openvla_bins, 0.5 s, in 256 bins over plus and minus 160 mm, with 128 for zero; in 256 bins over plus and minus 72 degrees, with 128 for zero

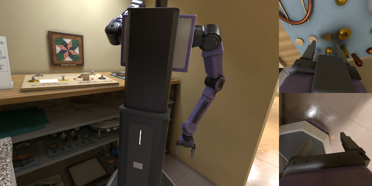R 315 426 1023, -7 96 27, 96 14 -25, 94. L -1 -213 1319, -7 96 28, 94 -3 33, 64. Base. Camera 1082, 7 -96 -27

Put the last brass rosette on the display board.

128 128 128 128 128 128 255 148 119 146 129 113 124 172 128 128 128
